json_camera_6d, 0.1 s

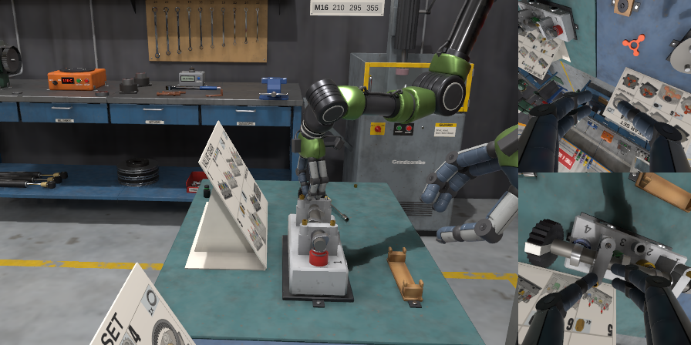R 122 47 1192, 1 97 24, 38 22 -90, 18, tips 0 -18 146, 12 17 147, -12 17 146. L 216 49 579, -61 56 56, -4 68 -73, 36, tips 0 27 145, 12 -26 146, -12 -26 146. Base. Camera 585, 1 -95 -32
{"right": {"position": [0.122, 0.047, 1.192], "rotation": [0.923, -0.105, 0.370, 0.384, 0.218, -0.897], "gripper": 0.018, "thumb": [0.000, -0.018, 0.146], "index": [0.012, 0.017, 0.147], "middle": [-0.012, 0.017, 0.146]}, "left": {"position": [0.216, 0.049, 0.579], "rotation": [0.795, 0.463, 0.393, -0.039, 0.685, -0.728], "gripper": 0.036, "thumb": [0.000, 0.027, 0.145], "index": [0.012, -0.026, 0.146], "middle": [-0.012, -0.026, 0.146]}, "base": [0.000, 0.000, 0.000]}

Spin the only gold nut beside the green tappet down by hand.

{"right": {"position": [0.115, 0.044, 1.203], "rotation": [0.754, -0.203, 0.625, 0.655, 0.159, -0.739], "gripper": 0.017, "thumb": [0.000, -0.017, 0.146], "index": [0.012, 0.017, 0.147], "middle": [-0.012, 0.017, 0.146]}, "left": {"position": [0.216, 0.050, 0.579], "rotation": [0.795, 0.463, 0.392, -0.039, 0.684, -0.728], "gripper": 0.036, "thumb": [0.000, 0.026, 0.145], "index": [0.012, -0.026, 0.147], "middle": [-0.012, -0.026, 0.146]}, "base": [0.000, 0.000, 0.000]}
